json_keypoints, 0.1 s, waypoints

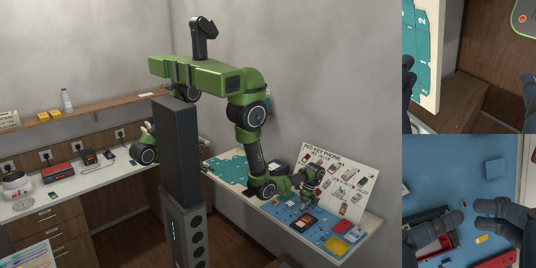R 506 -261 928, 29 -2 -96, 96 -4 29, 10, tips 0 -14 129, 12 13 131, -12 13 131. L 160 232 1010, 45 6 -89, -88 -13 -45, 126, tips 0 75 145, 12 -74 147, -12 -74 147. Base. Camera -585 -946 1931, 49 77 -41, 83 -55 -6
{"right": {"points": [471.1, -258.6, 1043.1, 491.6, -260.6, 923.9, 520.2, -261.9, 932.6], "thumb": [0.0, -14.2, 129.4], "index": [11.5, 12.8, 131.1], "middle": [-11.5, 12.9, 130.9]}, "left": {"points": [106.6, 224.1, 1117.3, 95.8, 222.7, 977.3, 224.8, 241.1, 1043.3], "thumb": [0.0, 75.2, 145.4], "index": [11.5, -74.1, 146.5], "middle": [-11.5, -74.1, 146.5]}, "base": [0.0, 0.0, 0.000]}

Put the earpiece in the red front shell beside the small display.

{"right": {"points": [491.6, -259.5, 1048.3, 496.5, -268.7, 927.8, 521.3, -252.2, 931.3], "index": [11.5, 12.9, 131.0], "middle": [-11.5, 13.0, 130.8]}, "left": {"points": [106.8, 224.2, 1117.2, 96.0, 222.9, 977.2, 225.0, 241.2, 1043.2]}, "base": [0.5, -0.3, 0.000]}
